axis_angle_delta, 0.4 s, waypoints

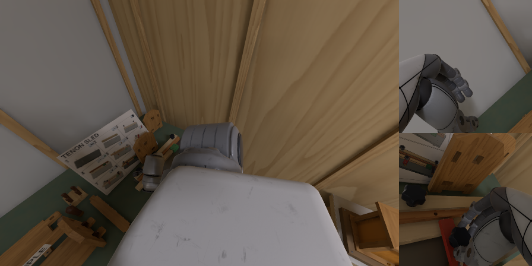R 357 -424 904, 0 0 -100, 44 -90 0, 25, tips 15 30 134, 26 74 136, 6 69 135, -11 47 60. L 693 119 1202, 33 -23 -91, -75 52 -41, 32, tips 15 -27 134, 25 -75 135, 7 -74 135, -11 -75 131. Base. Head -81 46. Camera 67 -80 1590, 11 -69 -72, -99 -16 0

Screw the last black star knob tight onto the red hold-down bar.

right position: 0.0 0.3 0.0; rotation: -0.01 0.04 -1.00 16.5; gripper: 1.0; thumb: 0.2 2.9 -1.1; index: -0.2 -1.8 -0.5; middle: 0.0 -1.2 -0.5; ring: 0.0 0.0 0.0
left position: -0.1 0.0 0.0; thumb: 0.0 -0.1 0.0
base: 0.0 0.0 0.0
head: 0.1 0.0
